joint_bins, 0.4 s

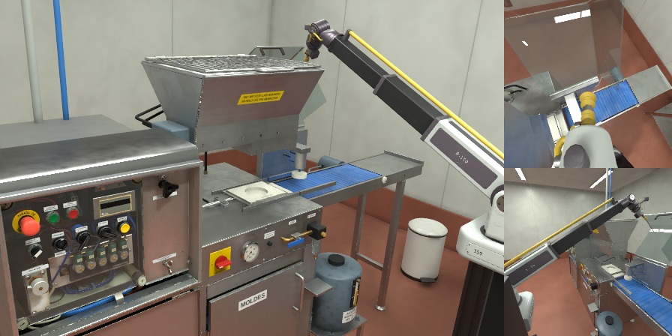R joints 89 118 229 249 158 77 6, 2 -972 1478, -34 -63 -70, -94 23 26, 40. Torso joints 670. Camera 1515 442 1662, -62 -71 -32, -77 64 5

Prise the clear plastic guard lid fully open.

done
